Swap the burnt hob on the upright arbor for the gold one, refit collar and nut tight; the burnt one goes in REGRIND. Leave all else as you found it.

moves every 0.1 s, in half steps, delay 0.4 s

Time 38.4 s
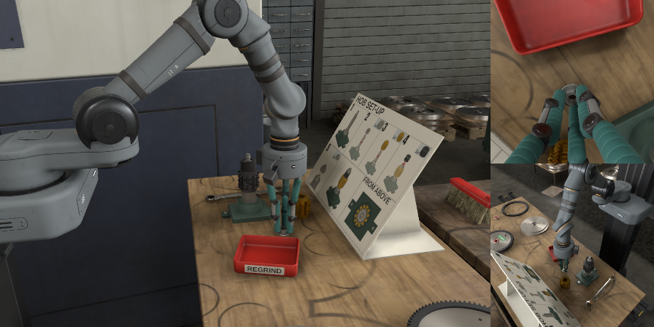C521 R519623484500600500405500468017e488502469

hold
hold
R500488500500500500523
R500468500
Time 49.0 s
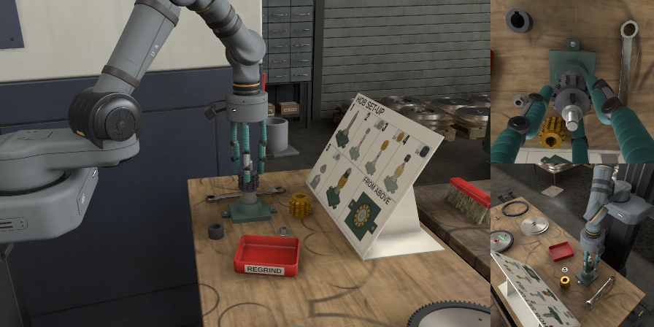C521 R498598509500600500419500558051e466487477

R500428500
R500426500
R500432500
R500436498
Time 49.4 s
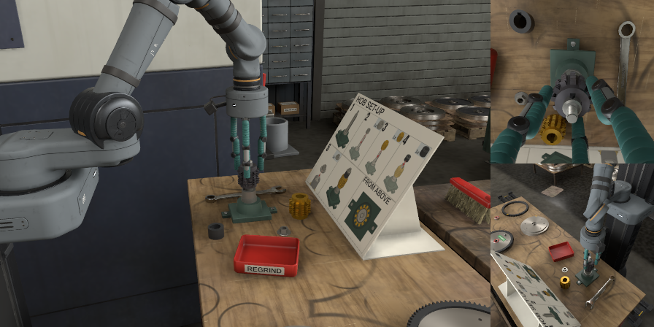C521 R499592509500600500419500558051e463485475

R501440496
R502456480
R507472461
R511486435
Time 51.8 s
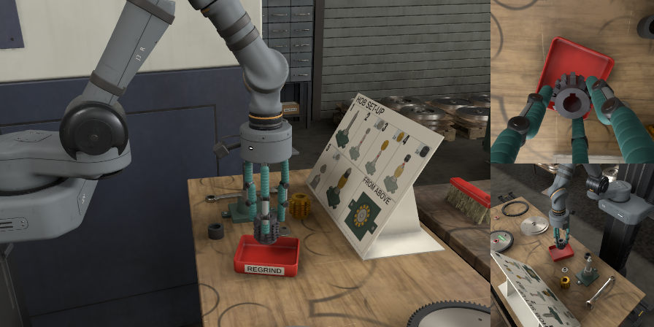C521 R508602455500600500419500558051e470484443

R500542500
R498528500
R498516500
hold
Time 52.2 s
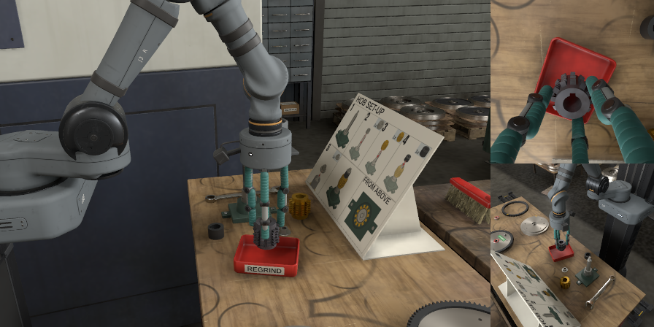C521 R508608455500600500419500558051e475487445

hold
hold
R500500500500500500514
hold
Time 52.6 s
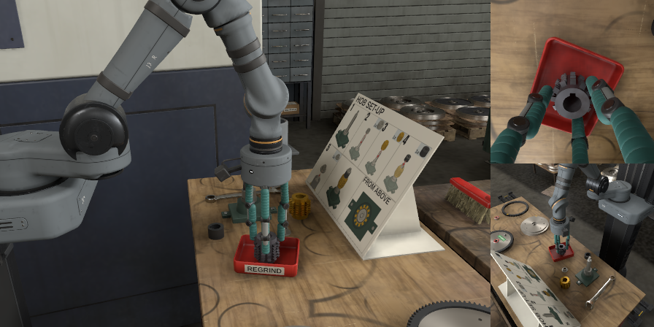C521 R508615455500600500419500558051e479490446

hold
hold
hold
hold
R500490500
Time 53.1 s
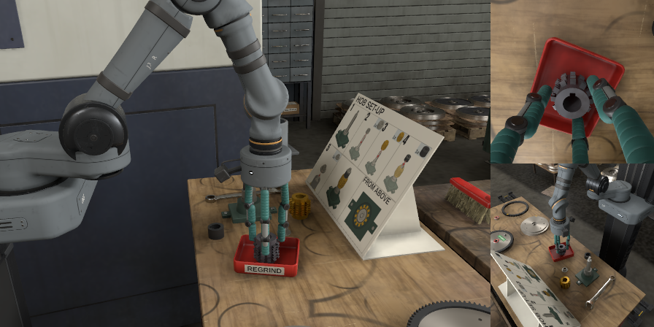C521 R508614455500600500419500558061e479490446

R500470500
R502456502500500500512
R502454509
R511464525
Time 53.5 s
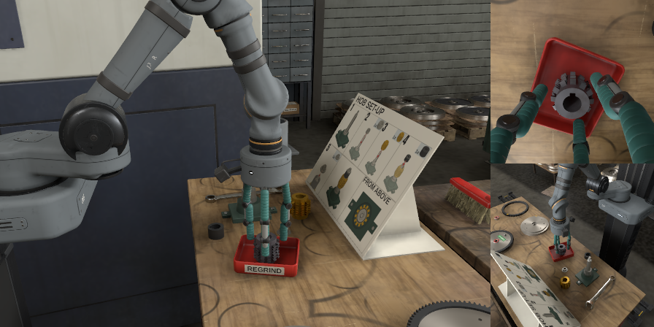C521 R508614455500600500419500558065e478490446

R522476548
R532486569
R539494583
R540500587500502500500
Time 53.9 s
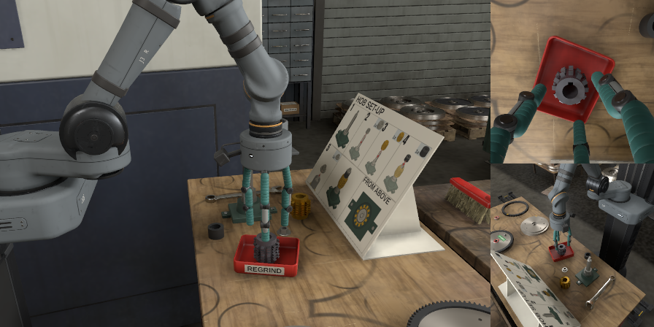C521 R509604458500600500419500558076e473485446

R542502587
R541500589500502498500
R541500589
R540502585
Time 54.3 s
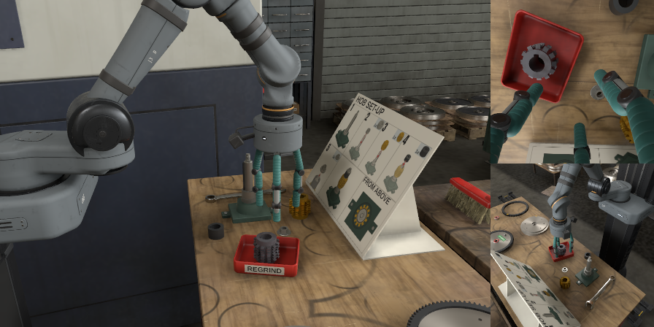C521 R516603474499600500419499559077e477489457

R537502582
R532504569
R523508552500502498500
R516506530
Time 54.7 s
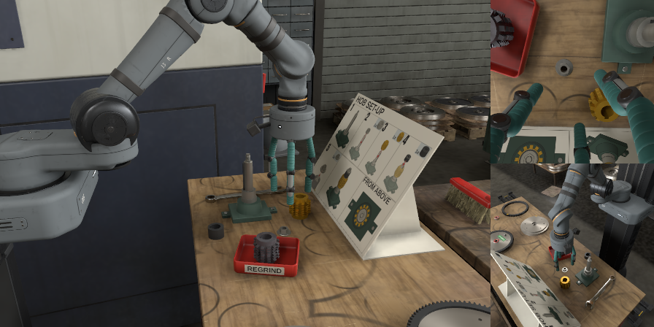C521 R525603494499600500420499559077e483497470

R507502514
hold
hold
R500524498500498500497
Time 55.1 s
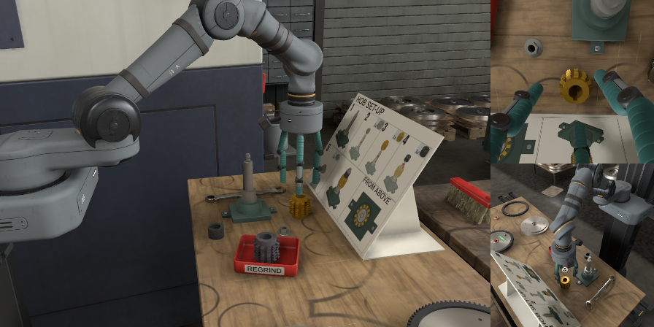C521 R530604506499600499420500560077e486504478

R500550500500498500500
R502556500
R500544500
R498524500
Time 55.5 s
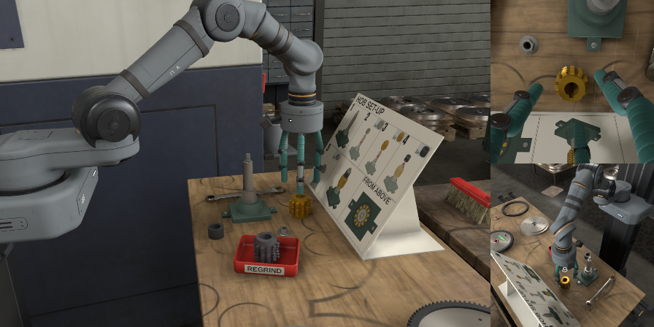C521 R531606506500600500420500560077e486505479

hold
R500500498
R500500500500498500464
R500500500
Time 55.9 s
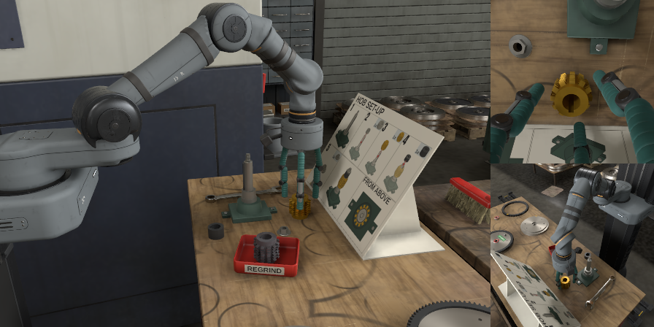C521 R531615506500600500420500560074e489510480

hold
hold
hold
hold
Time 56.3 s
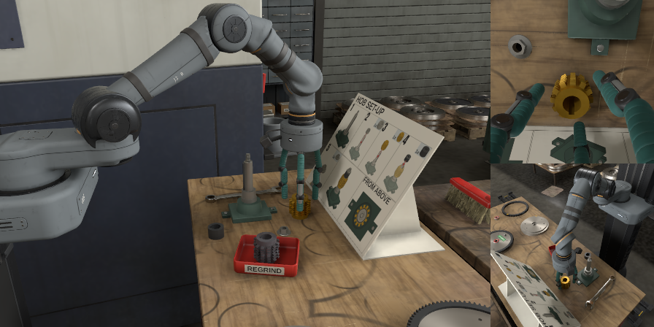C521 R531615506500600500419500559067e489510480

hold
hold
hold
hold
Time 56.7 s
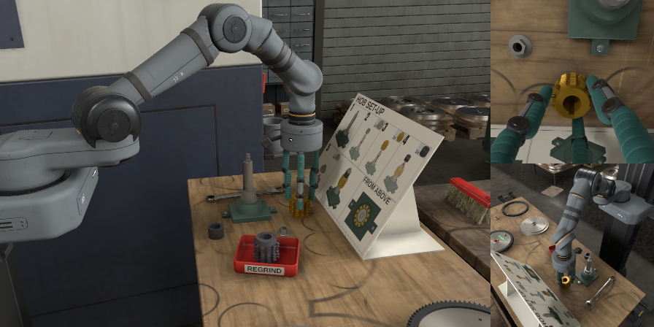C521 R531615506500600500419500559052e489510480

R500478500
R500454500500506500500
R502436500500528498500
R500428500500552498500
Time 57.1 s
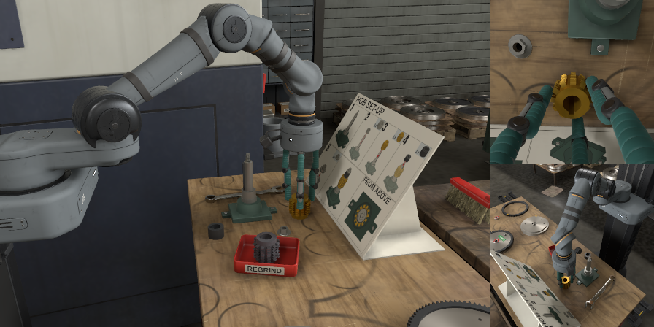C521 R531615506500600500419500559051e489510480

R498428502500574500500
R495434503502590500500
R492436500500598500500
R488436499500598500500
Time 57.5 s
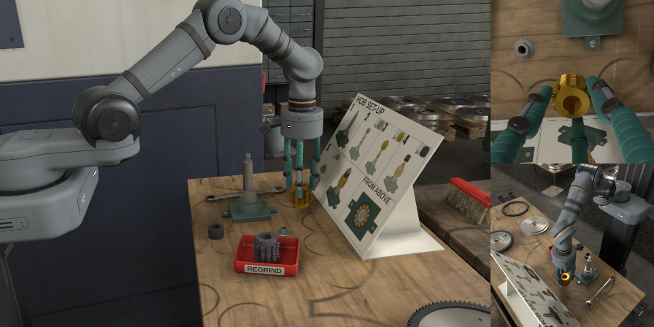C521 R531604506500600500433500574051e485504479

R485436503500598500500
R481438502500598500500
R475442502500598500500
R467446503500600500500
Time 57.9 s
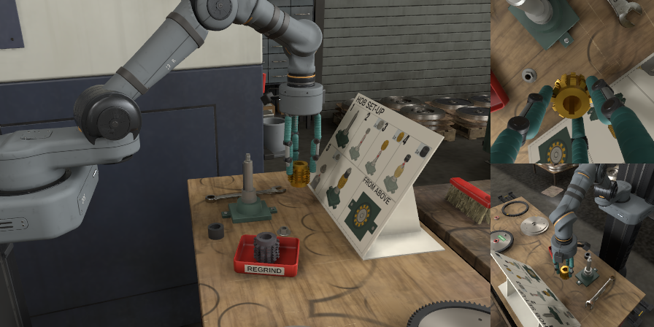C521 R529590506500600500499500600051e481497478

R456454504498598500500
R447462506500598500500
R443476508500598500500
R439486507500598502500
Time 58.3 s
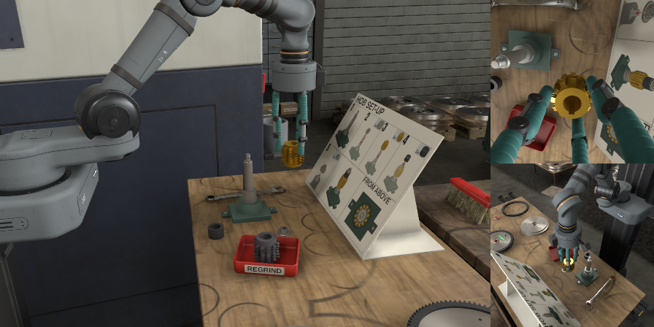C521 R524578507500600501568500574051e474490478

R439494507500598502500e455478500
R439496507500596502500e455480500
R441496507500584502500e456482502
R452496505500568502500
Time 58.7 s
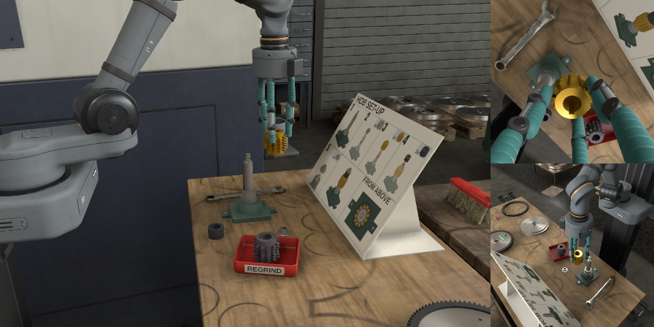C521 R512572508500600501600499508051e462483478

R473498502500540502500
R490498500
hold
hold
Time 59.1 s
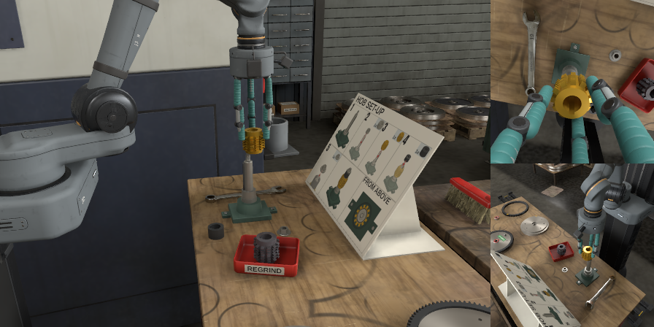C521 R500572509500600500585500447051e453479478

R500514500
R500530500
R500532500
R500526500
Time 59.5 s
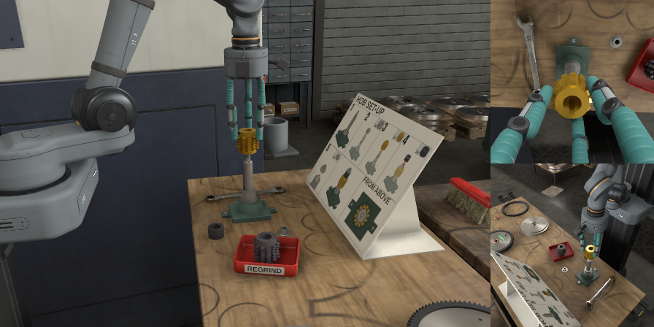C521 R499572509499600500582501442051e452479479

R498522500
R498518500
R498510500
hold
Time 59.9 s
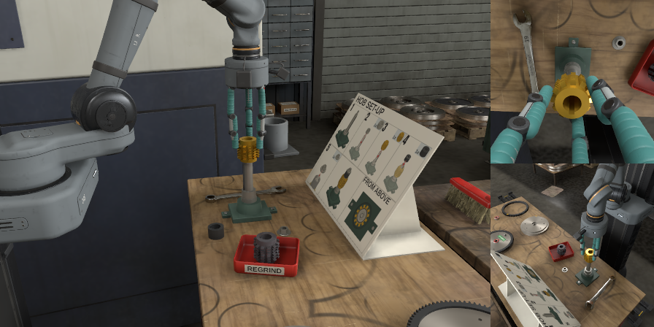C521 R499580510499600500582501442051e455480480

hold
hold
hold
R500514500
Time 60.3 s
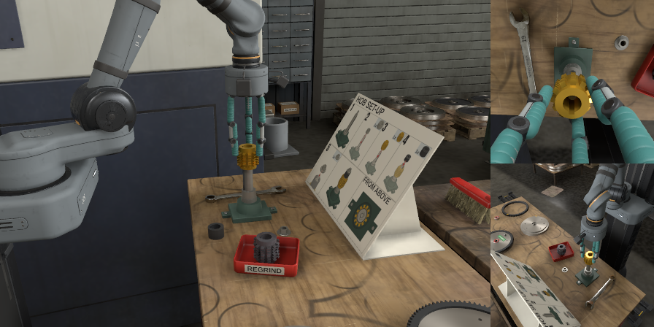C521 R498583510499600500582501442051e455481481

R500534500
R500544500
R500544500
R498540500
R498532500
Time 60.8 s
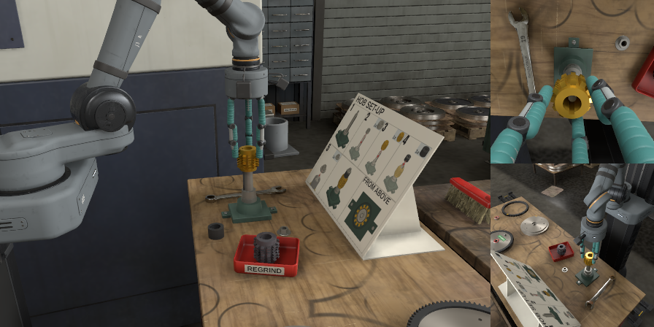C521 R499587510499600500582501442051e457482482

R500522500
R500512500
hold
hold
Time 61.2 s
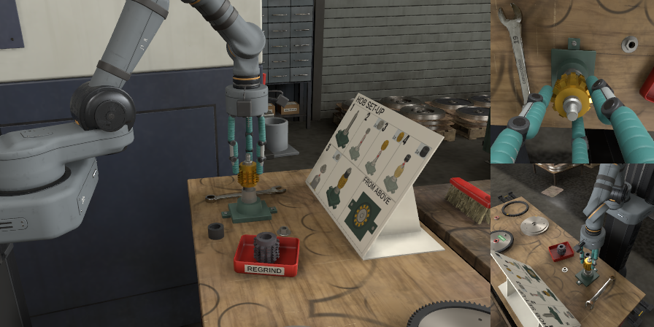C521 R498596510500600500582501442051e461485485

R500502500500500500516
hold
hold
hold
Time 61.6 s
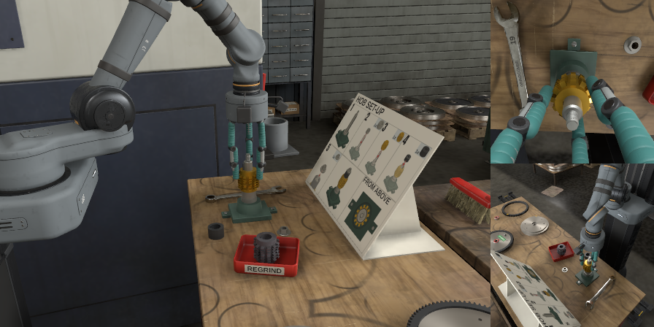C521 R499598510500600500582500442051e462485485

R498496500
R498476500
R500454500
R500432498
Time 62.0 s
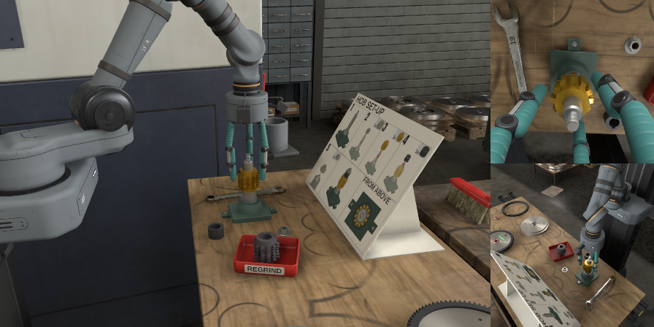C521 R499598510500600500582500442067e462485485

R500424498498500500491
R497432495
R492450490
R480468471
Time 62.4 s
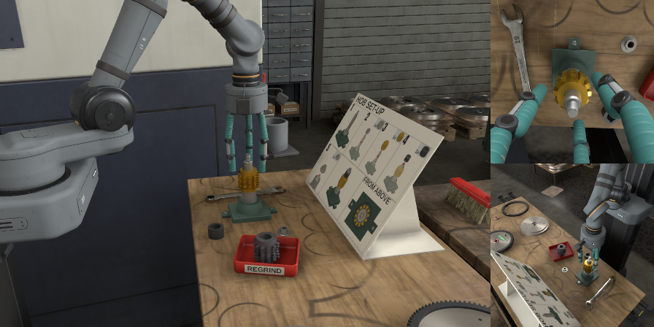C521 R498589509500600501582500442067e457482482

R466484451
R452496432
R444508422
R447532426
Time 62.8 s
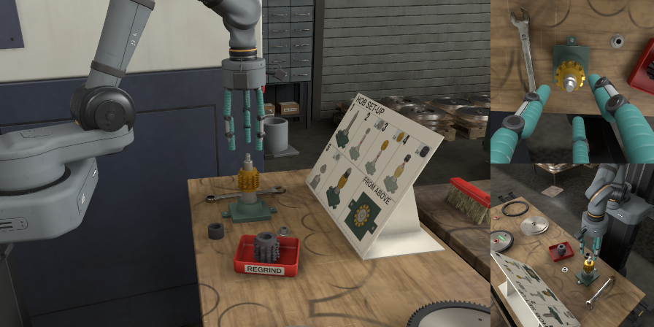C521 R496577507501600500582499442058e451478478

R456556439500500502500
R467578456
R477588468
R486574480
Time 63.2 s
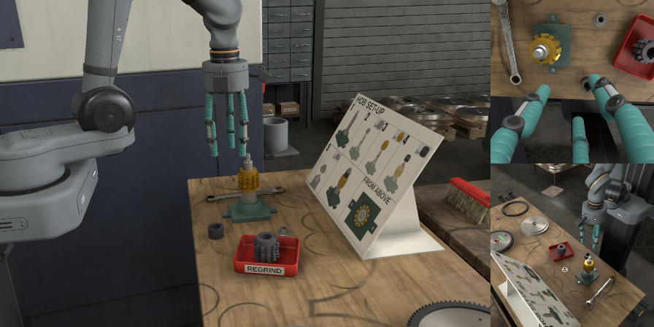C521 R485580491501600500582500442058e440475468

R494556490
R497548495
R497548497e538518529
R498548498e536524533
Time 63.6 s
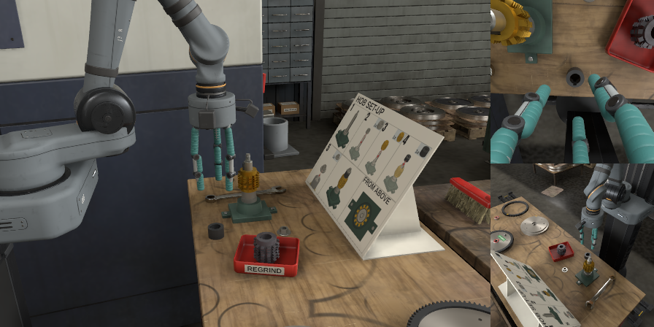C521 R480597483500600500582500442058e447476469

R496542499e531524526
R498522500
hold
R500500498
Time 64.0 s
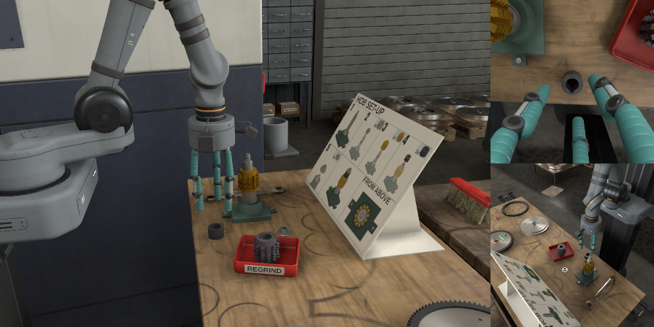C521 R479608482499600500582501442058e457480474

hold
hold
R500522500500496500495
R498546502500494500500
